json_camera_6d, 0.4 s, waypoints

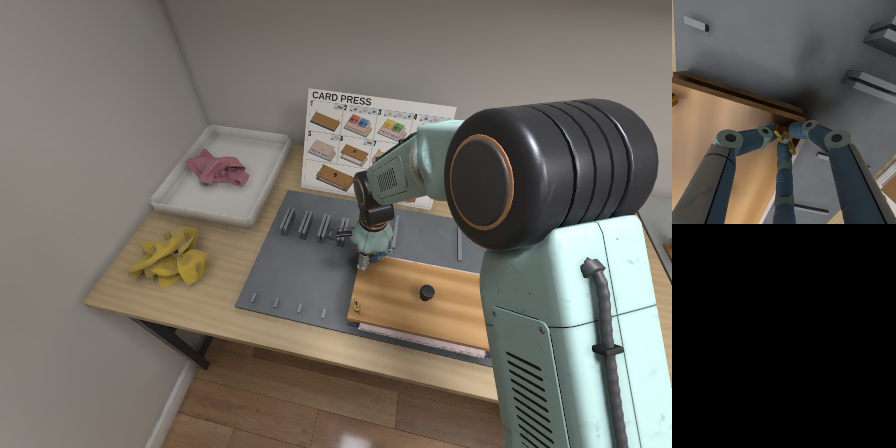R 79 86 771, 1 61 79, 41 -72 55, 11, tips 0 -13 145, 13 7 146, -11 7 145. Base. Camera 738, 0 -61 -79
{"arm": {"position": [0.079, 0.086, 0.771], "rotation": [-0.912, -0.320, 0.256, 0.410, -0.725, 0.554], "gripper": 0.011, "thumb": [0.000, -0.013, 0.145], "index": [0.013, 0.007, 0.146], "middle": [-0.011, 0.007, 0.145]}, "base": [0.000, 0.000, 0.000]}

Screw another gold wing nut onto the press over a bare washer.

{"arm": {"position": [0.075, 0.088, 0.773], "rotation": [-0.261, -0.762, 0.593, 0.965, -0.213, 0.151], "gripper": 0.000, "thumb": [0.000, -0.002, 0.140], "index": [-0.002, -0.004, 0.136], "middle": [0.000, 0.002, 0.139]}, "base": [0.000, 0.000, 0.000]}
